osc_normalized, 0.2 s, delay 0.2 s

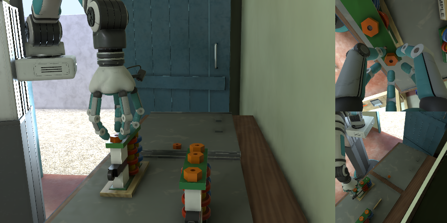R 265 -636 163, 0 0 -100, -25 -97 0, 45, tips 0 -31 147, 29 -10 147, 18 25 147, -18 25 147, -29 -9 147. Base. Camera 213 -1340 358, 24 95 -22, 97 -25 -3

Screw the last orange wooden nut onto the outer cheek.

[0.010, 0.013, 0.054, 0.000, 0.000, 0.000, 0.43, 0.000, 0.000, 0.000, 0.007, 0.000, 0.000, 0.000, 0.000, 0.000, 0.000, 0.000, 0.000, 0.000, 0.000, 0.000, 0.000, 0.000, 0.000]
